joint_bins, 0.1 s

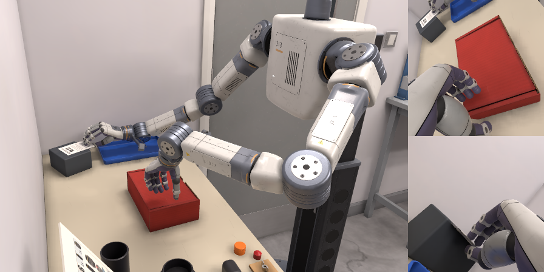R joints 25 27 -5 34 -14 45 26, 688 -457 78, 88 -2 -47, 46 23 85, 6, tips 15 35 125, 21 57 126, 4 55 126, -12 58 122, -27 59 109. L joints 52 31 -67 93 74 -65 -22, 503 46 133, -11 7 -99, -26 96 10, 47, tips 15 -16 124, 21 -78 125, 4 -78 125, -12 -79 122, -27 -81 109. Torso joints 790. Base. Camera 754 904 710, -34 -84 -41, -93 36 4

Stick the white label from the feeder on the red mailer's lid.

128 128 128 128 128 128 128 0 128 129 128 128 129 128 128 128 128 128 127 128 128 126 128 128 128 128 128 128 128 128 125 128 128 128 128 128 128 128 128 128 128 128 128 128 128 128 128 128 128 128
